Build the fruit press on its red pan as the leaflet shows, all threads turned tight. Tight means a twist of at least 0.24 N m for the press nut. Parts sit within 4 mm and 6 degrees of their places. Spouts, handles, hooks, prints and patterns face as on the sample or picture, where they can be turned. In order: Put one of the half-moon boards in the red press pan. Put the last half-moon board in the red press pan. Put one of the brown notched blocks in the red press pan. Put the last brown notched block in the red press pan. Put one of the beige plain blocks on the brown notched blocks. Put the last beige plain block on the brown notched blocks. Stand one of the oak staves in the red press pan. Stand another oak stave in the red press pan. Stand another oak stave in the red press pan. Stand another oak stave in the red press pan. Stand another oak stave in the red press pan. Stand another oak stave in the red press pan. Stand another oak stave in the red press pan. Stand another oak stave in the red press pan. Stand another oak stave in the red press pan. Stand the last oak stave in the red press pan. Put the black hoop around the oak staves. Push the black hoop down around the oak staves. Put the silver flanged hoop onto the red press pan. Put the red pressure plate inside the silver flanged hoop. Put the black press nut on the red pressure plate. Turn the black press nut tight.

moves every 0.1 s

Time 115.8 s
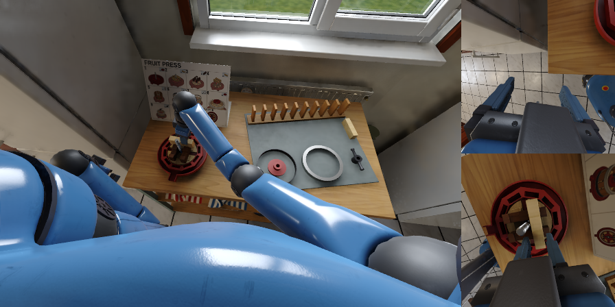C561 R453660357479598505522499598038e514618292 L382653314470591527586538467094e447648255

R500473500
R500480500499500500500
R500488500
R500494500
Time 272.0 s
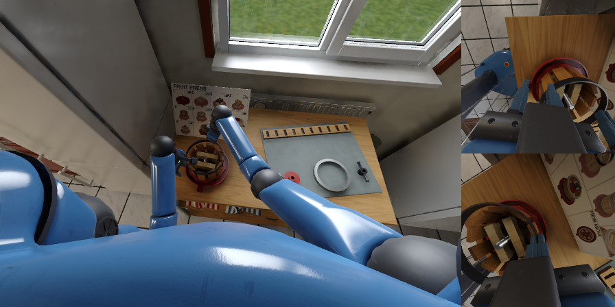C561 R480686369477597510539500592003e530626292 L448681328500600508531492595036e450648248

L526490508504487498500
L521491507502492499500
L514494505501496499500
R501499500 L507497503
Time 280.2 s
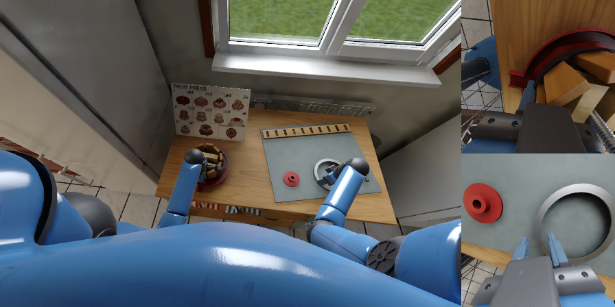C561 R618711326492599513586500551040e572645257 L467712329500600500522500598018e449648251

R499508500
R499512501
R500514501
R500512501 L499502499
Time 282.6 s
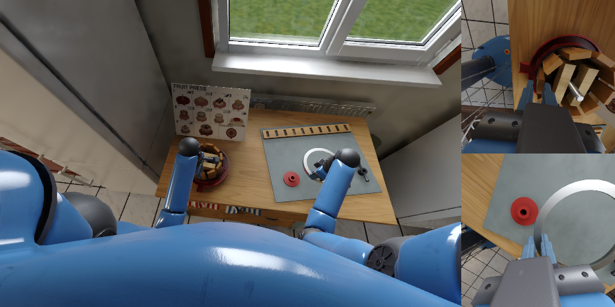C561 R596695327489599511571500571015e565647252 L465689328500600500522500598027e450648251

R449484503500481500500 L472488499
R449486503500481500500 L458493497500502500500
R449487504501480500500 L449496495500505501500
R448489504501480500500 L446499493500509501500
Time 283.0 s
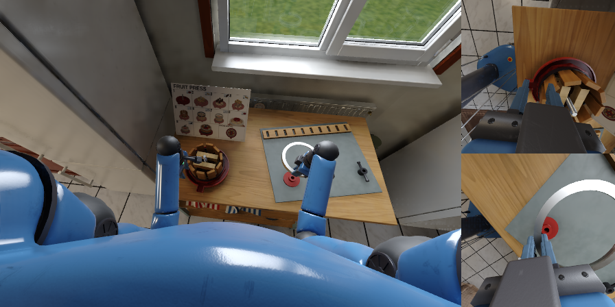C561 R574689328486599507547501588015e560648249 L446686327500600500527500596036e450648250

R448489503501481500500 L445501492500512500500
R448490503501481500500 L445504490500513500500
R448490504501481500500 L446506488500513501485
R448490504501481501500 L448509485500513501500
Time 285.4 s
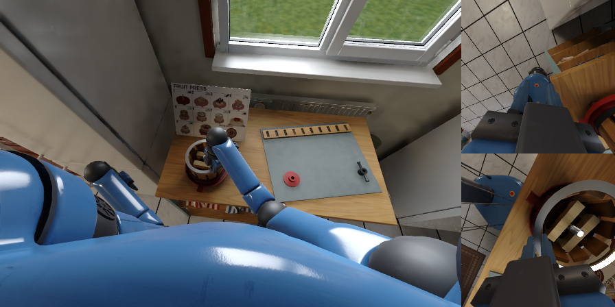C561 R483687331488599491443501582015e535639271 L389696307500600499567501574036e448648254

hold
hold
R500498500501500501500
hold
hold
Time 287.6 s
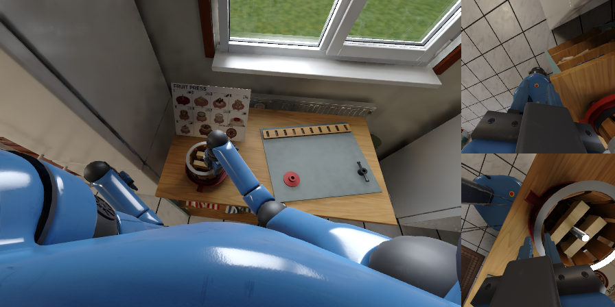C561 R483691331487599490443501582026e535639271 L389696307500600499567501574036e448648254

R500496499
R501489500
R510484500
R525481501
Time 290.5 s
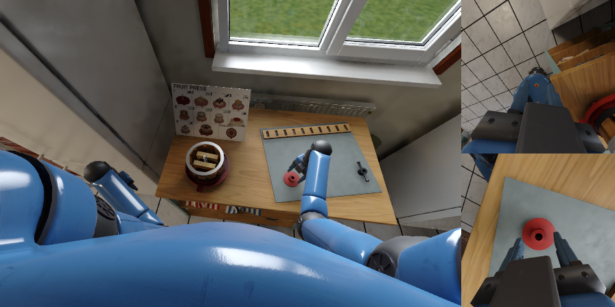C561 R583710331482598489447500585062e566644263 L389696307500600499567501574036e448648254

R500510500
R499514501
R499516501
R500514500
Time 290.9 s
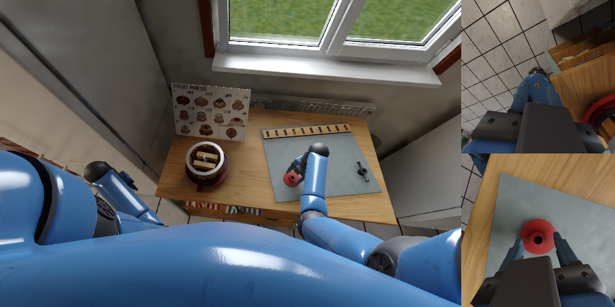C561 R583716331482598489447500584062e566644264 L389696307500600499567501574036e448648254

R500510500
hold
hold
R500500500500500500460
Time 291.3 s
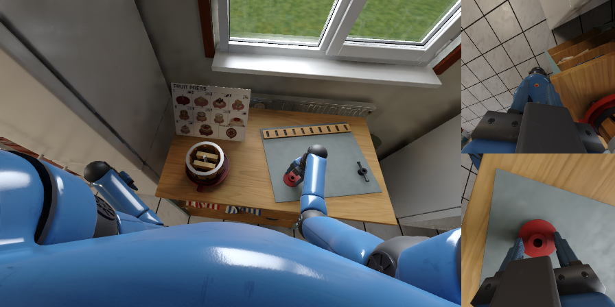C561 R583719331482598489446500584062e566644265 L389696307500600499567501574036e448648254

R500500500500500500460
R500499500500500500460
hold
R500500500
R500500500500500500460
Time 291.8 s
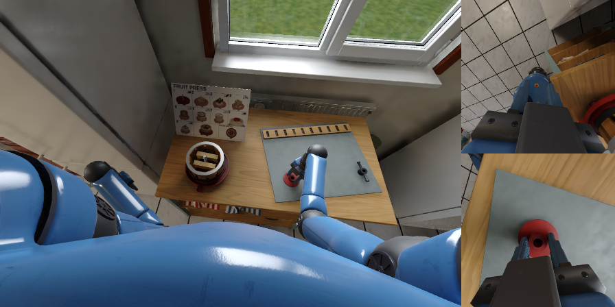C561 R583719331482598489446500584034e566644265 L389696307500600499567501574036e448648254

R500500500501500500466
hold
R500499500
R500492500
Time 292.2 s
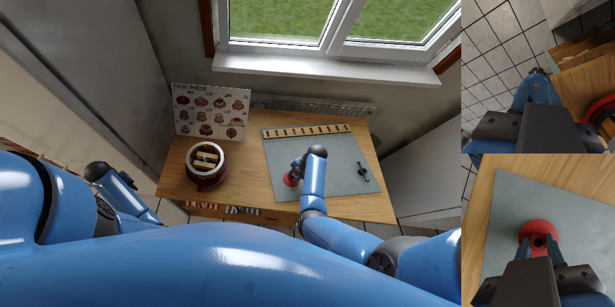C561 R583719331482598489446500584033e566644264 L389696307500600499567501574036e448648254

R498483500
R488473502500501500500
R476465504500502500500
R464467505499504500500
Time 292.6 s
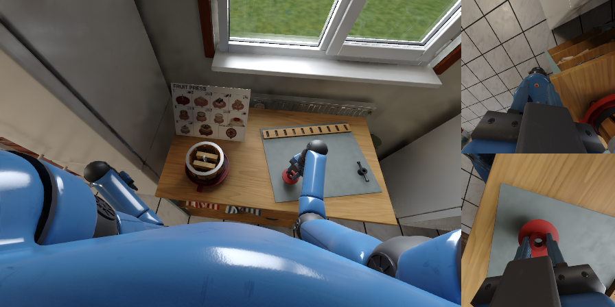C561 R577708332482598490448499585033e564645262 L389695307500600499567501574036e447648254

R456473506499507500500
R452477507500508500500
R450479508500508501500
R450480508500509501500
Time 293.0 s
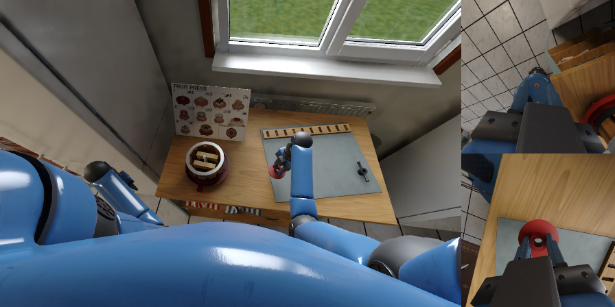C561 R557698335482598491458500591033e559645261 L389696307500600499567501574036e448648254

R450480508500509501500
R449481507500509501500
R449481507500508500500
R449480508500508500500
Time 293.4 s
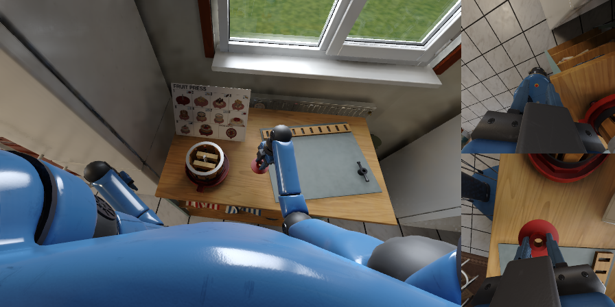C561 R534690339481598494470500595033e554645264 L389696307500600499567501574036e448648254

R450480508500509501500
R450480508500509501500
R450480507500508500500
R450481507501508500500
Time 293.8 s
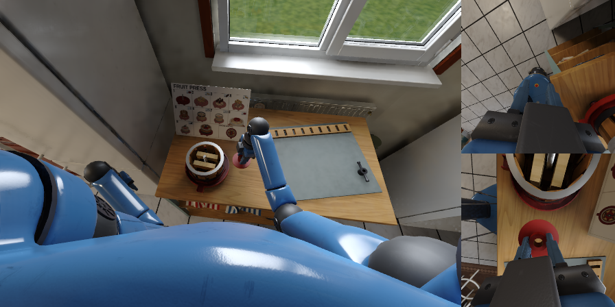C561 R512681342480598496483500599033e547642270 L389696307500600499567501574036e448648254

R450482507501509501500
R449483508500509501500
R449485508500508500500
R449492508500508500500
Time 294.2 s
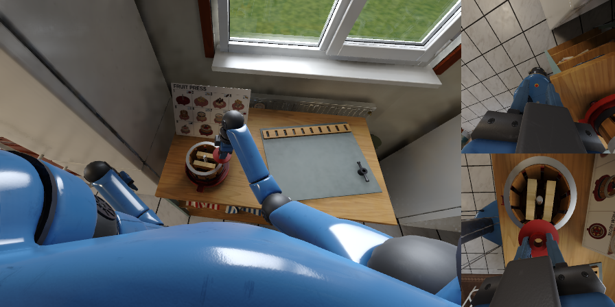C561 R489675346480598499496500600033e537637277 L389696307500600499567501574036e448648254

R450499507500507501500
R460508505500504501500
R474514504501502500500
R488516502
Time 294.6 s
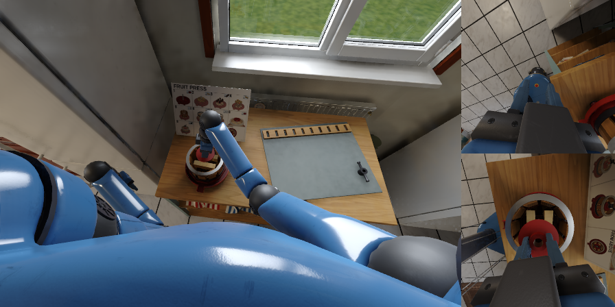C561 R472678348480598501504500600033e528632282 L390696307500600499567501574036e448648254

R498513500500500501500
R502507500
R502501500
hold
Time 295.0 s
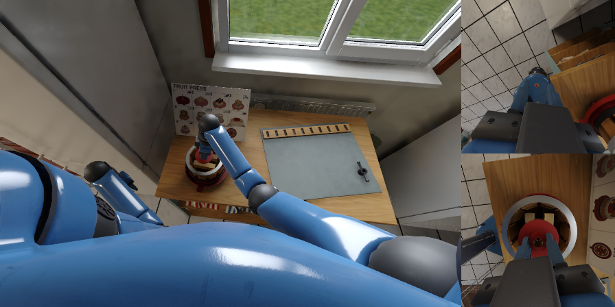C561 R471682348479598501504500600033e527632282 L389696307500600499567501574036e448648254

hold
hold
hold
hold
R500500500
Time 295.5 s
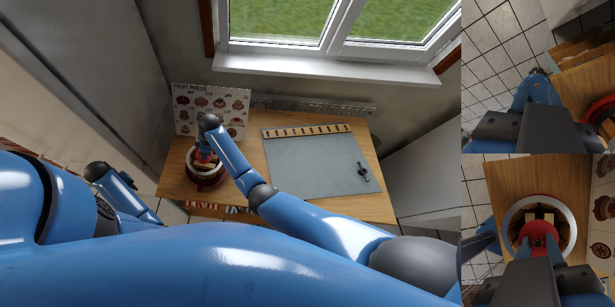C561 R471682348479598501504500600033e528632282 L389696307500600499567501574036e448648254

R500501500
R500502499
R500503499
R500505500
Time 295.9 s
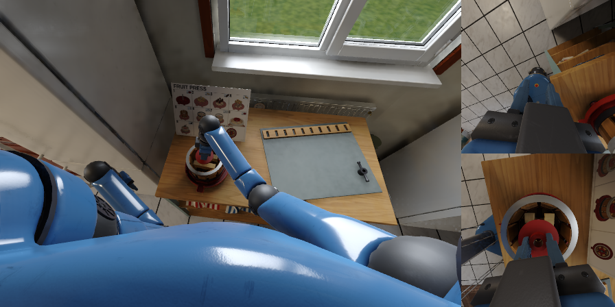C561 R471684348479598501504500600033e528632282 L389696307500600499567501574036e448648254

R500507500
R500511500
R500513499
R501512499
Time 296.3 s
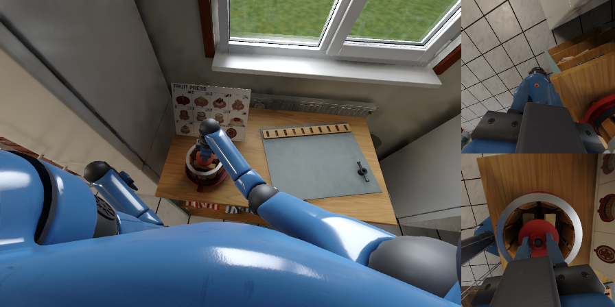C561 R471689348479598501504500600033e528632282 L389696307500600499567501574036e448648254

R501510499
R500507500
R500503500
R500500500
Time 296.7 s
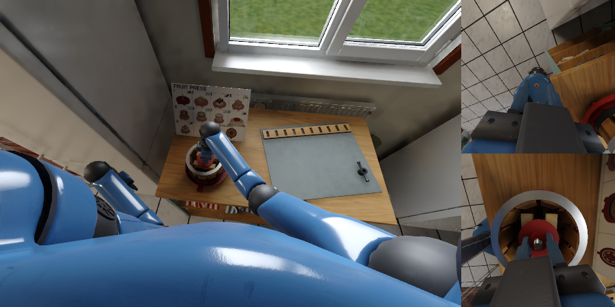C561 R471693348479598501504500600033e528632282 L389696307500600499567501574036e448648254

hold
hold
R500500499500500500513
hold
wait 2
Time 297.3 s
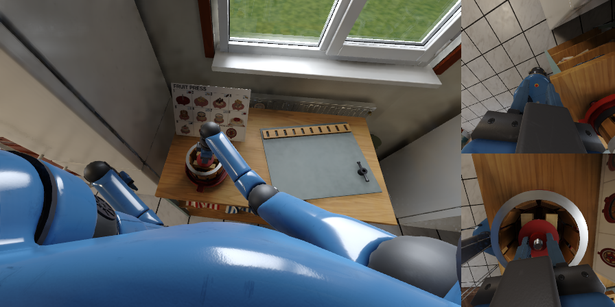C561 R471693348479598501504500600042e528632282 L389696307500600499567501574036e448648254

hold
hold
R500498500500500500516
R501492500
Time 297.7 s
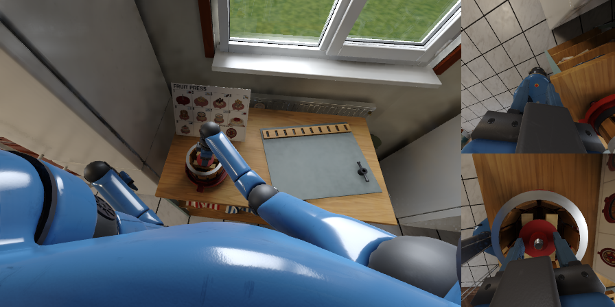C561 R471692348479598501504500600062e528632282 L389696307500600499567501574036e448648254

R501485500
R500484500
R500486500
R500492500
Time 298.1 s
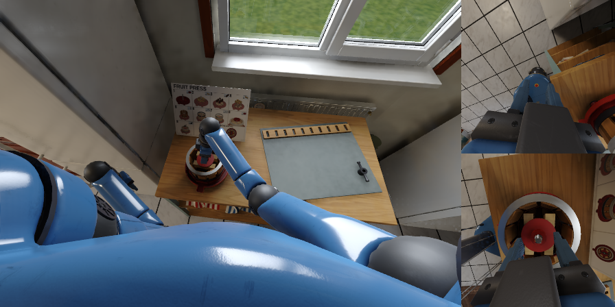C561 R471686349479598501504500600062e528632282 L389696307500600499567501574036e448648254

hold
hold
B500497500
B500489500
B500477500
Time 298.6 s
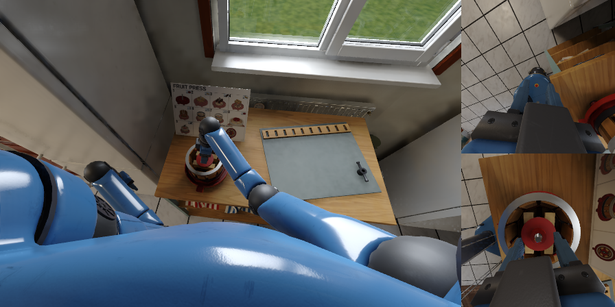C561 R471686348479598501504500600062e529632282 L390696307500600499567500574036e449648254

B500464500
B500454501
R506498499 B500447501
B500443500
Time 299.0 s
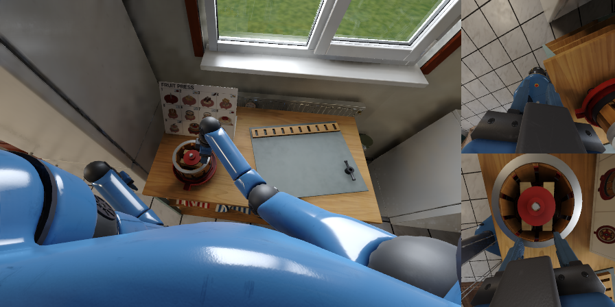C561 R471686348479598501504500600062e532632281 L390696307500600499567500574036e452648254

B500441500
B500442501
B500445501
B501451501
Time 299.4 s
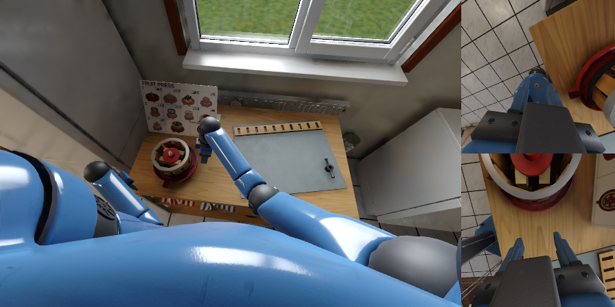C561 R471686349479598501504500600062e527632282 L389696307500600499567501574036e447648254

B501459500
B500469500
B499480500
B500492500
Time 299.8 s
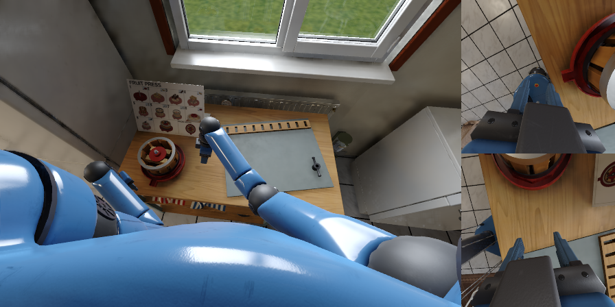C561 R470686348478598501504500600062e526632282 L388695307499600499567501574036e446648254

hold
hold
hold
hold
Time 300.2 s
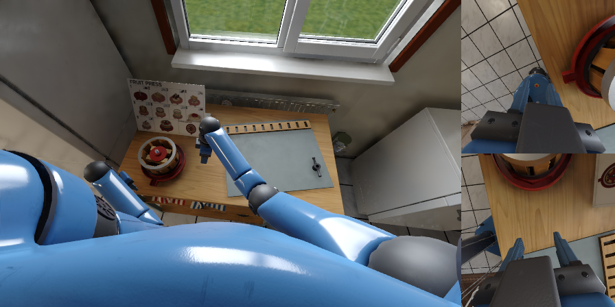C561 R471686348479598501504500600062e529632282 L390696307500600499567500574036e449648254

hold
hold
hold
hold
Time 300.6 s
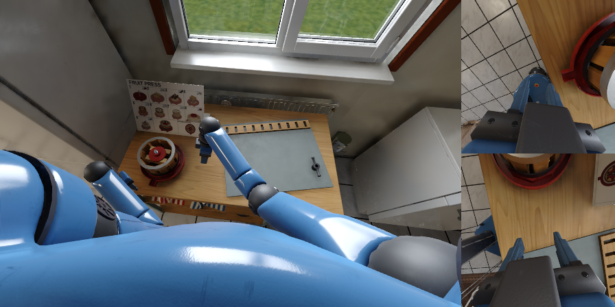C561 R470686349479598501504500600062e527632282 L389695308500600499567501574036e447648254

hold
R508501500
R519503500500501500500
R534505500500504500500
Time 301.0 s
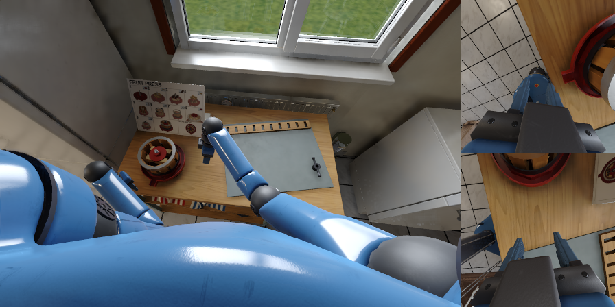C561 R475687348479598501504500600062e530633281 L390696307500600499567500574036e448648254

R546506500500508499500
R552508499500512498500
R553509500500515497500
R553509500499517497500
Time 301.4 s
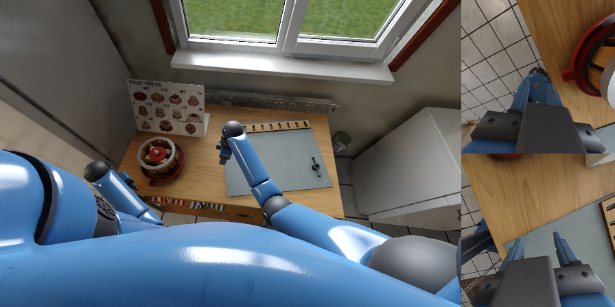C561 R496690348482598504521500598062e540640274 L389696307500600499567500574036e447648254

R553508500499517497500
R553509500499517497500
R553509500499517498500
R554509500499516498500
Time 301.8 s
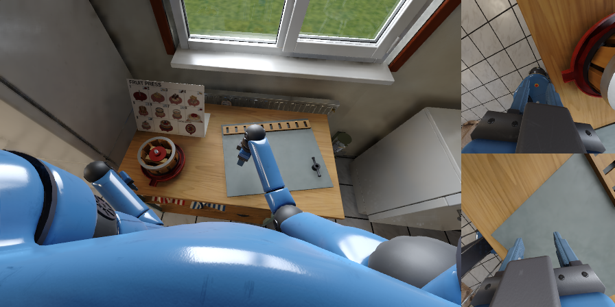C561 R520694348487599507546500589062e549643268 L389696307500600499567500574036e448648254

R554509500499516497500
R553509500498517497500
R553509500498517497500
R553508500498516498500
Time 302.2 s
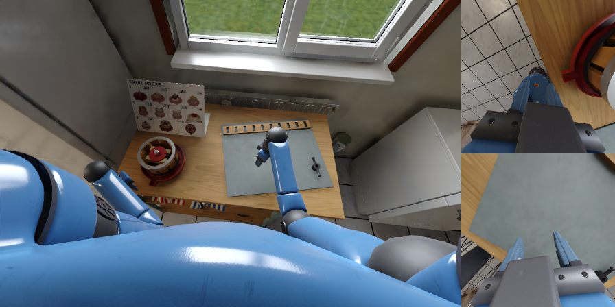C561 R541697348491599507565501576062e555644265 L389696307500600499567500574036e448648254

R553508500498516498500
R553509500498517498500
R553509500498517498500
R553508500498517498500
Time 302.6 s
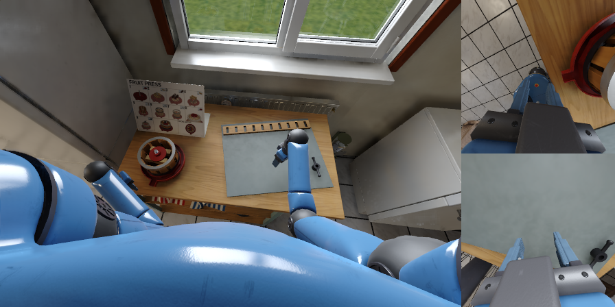C561 R568702348495600505584501555062e560644266 L389696307500600499567500574036e448648254

R553507500498517498500
R553508500498516498500
R553508500498516498500
R553508500498516498500
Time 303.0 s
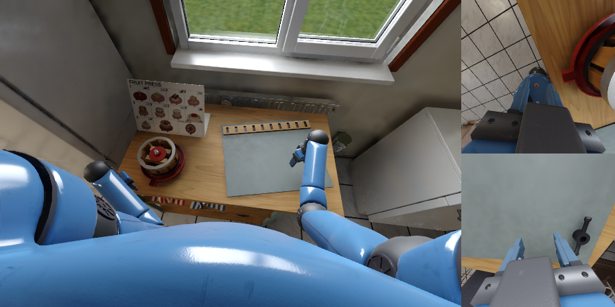C561 R591706348498600502595501531062e567642271 L389696307500600499567500574036e448648254

R553507500498515499500
R548507499498512499500
R542506500499508499500
R530504500
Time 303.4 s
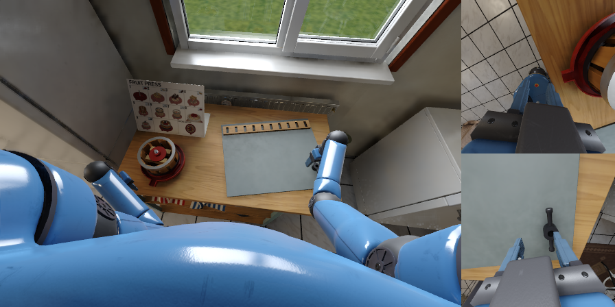C561 R613709348500600500599500513062e577637278 L389696307500600499567500574036e448648254

R519502500500501499500
R508501500
hold
R499500500500500500500
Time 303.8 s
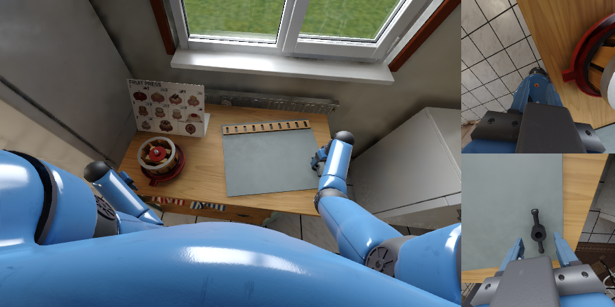C561 R618710348500600500599500512062e580635279 L389696307500600499567501574036e448648254

hold
hold
R500505499500501500500
R500511499
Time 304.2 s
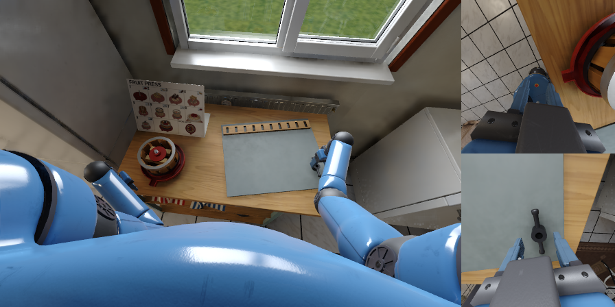C561 R618712348500600500599500511062e580635279 L389696307500600499567501574036e448648254

R501516500500501500500
R501518500500502500500
R500516500500502500500
R500511500
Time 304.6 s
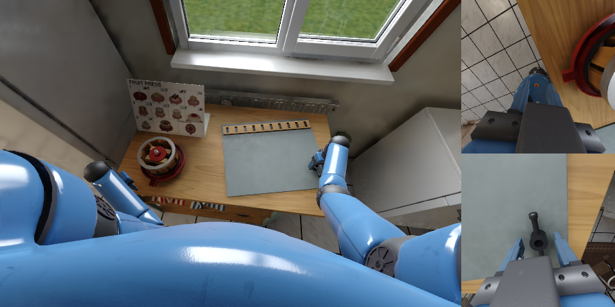C561 R618719348500600499600500509062e581634282 L389696307500600499567501574036e448648254

R500505500
R500501500
hold
R500500500500501500460
R500500500500501500460
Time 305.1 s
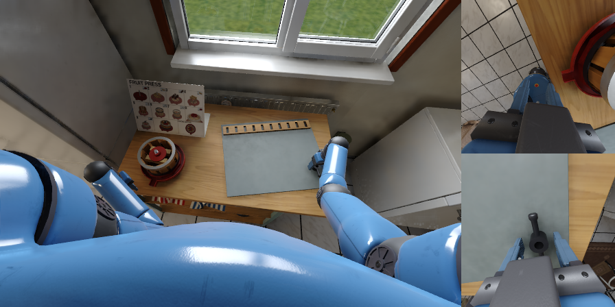C561 R618720348500600500600500509062e581633283 L389696307500600499567500574036e448648254

R500500500500500500460
hold
hold
R500499500501500500460
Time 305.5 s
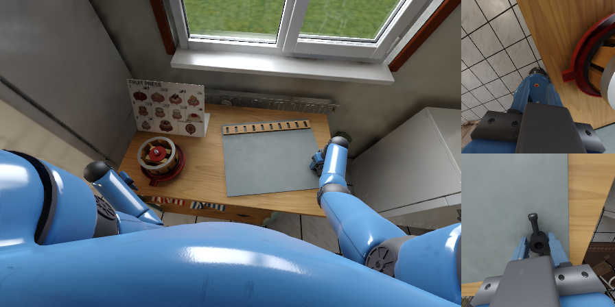C561 R618720348500600500600500509036e581633283 L389696307500600499567501574036e448648254

R500499500501500500464
R500499500500500500500
R500498500
R500493500
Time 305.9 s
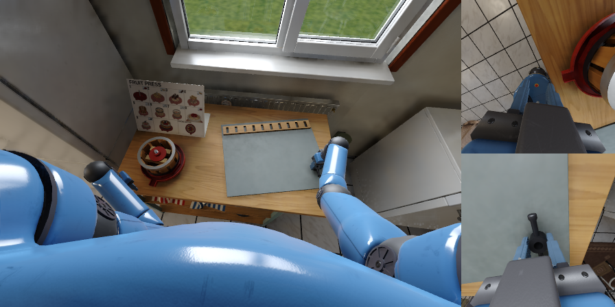C561 R618720348500600500600500509035e581633282 L389696307500600499567501574036e448648254

R500488500
R500487499
R500488499
R500492500
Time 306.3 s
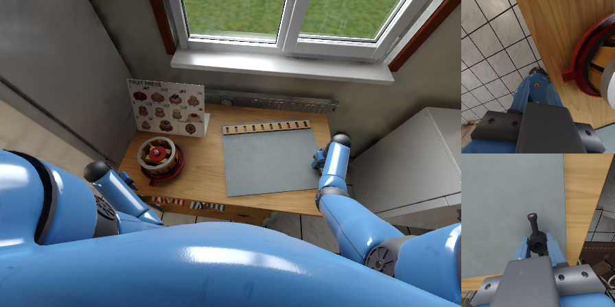C561 R618715348500600500600500509035e580635280 L389696307500600499567501574036e448648254

hold
hold
hold
B500505500
B500515500
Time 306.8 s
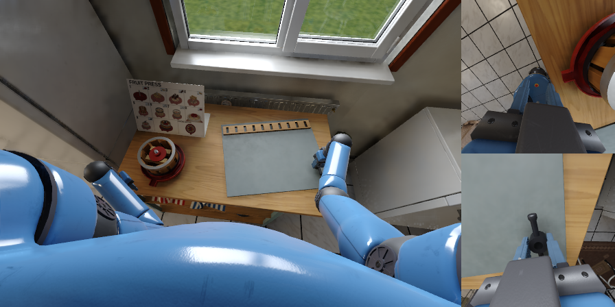C561 R618714348500600500600500509035e579635280 L389695307500600499567501574036e447648254

B500526500
B500536500
B500544500
B500550500
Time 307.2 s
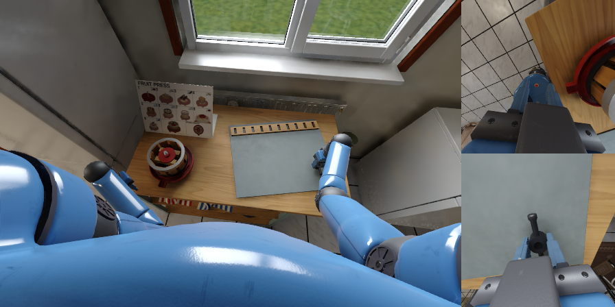C561 R618715348500600500600500509035e579635280 L389695307500600499567501574036e447648254

B500554500
B500555500
B500554500
B500550500
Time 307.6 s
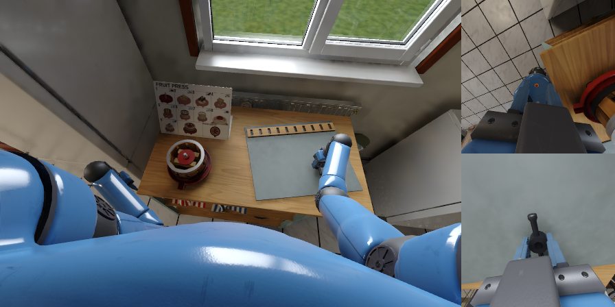C561 R618714348500600500600500509035e580635280 L389696307500600499567500574036e448648254

B500546500
B500540500
B500532500
B500522500
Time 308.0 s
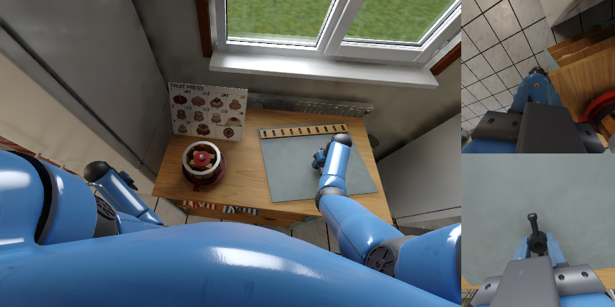C561 R619714348500600500600500509035e582635280 L390696307500600499567500574036e449648254

B500511500
hold
hold
hold
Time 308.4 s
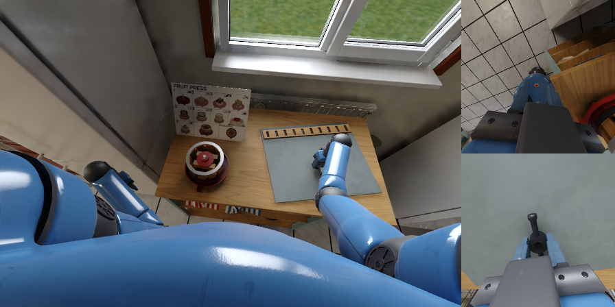C561 R618714348500600500600500509035e580635280 L389696307500600499567500574036e448648254

hold
hold
hold
hold
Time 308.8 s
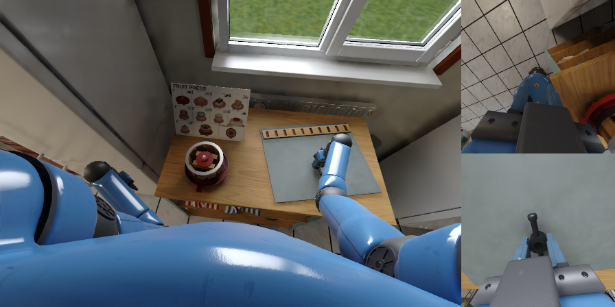C561 R618714348500600500600500509035e580635280 L389696307500600499567501574036e448648254

hold
hold
R493497499
R482493500
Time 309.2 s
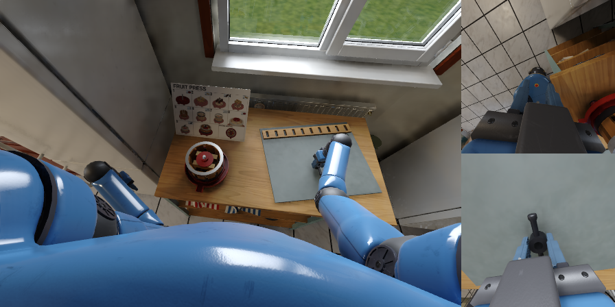C561 R616714348500600500600500509035e579635280 L389695307500600499567501574036e447648254

R467488500
R455485500
R449485499500499500500
R448485499
